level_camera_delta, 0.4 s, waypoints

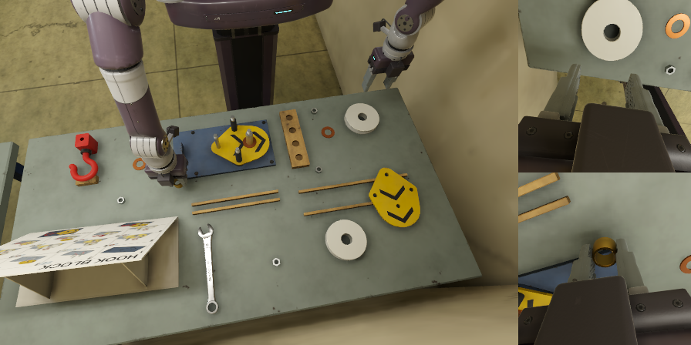R -238 758 303, 0 100 0, -100 0 -2, 29. L 343 667 573, 0 100 0, -99 0 -15, 56. Base. Camera 816, 0 92 40, 100 0 0

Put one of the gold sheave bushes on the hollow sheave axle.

R625437591501500499471 L501500500 B500500500
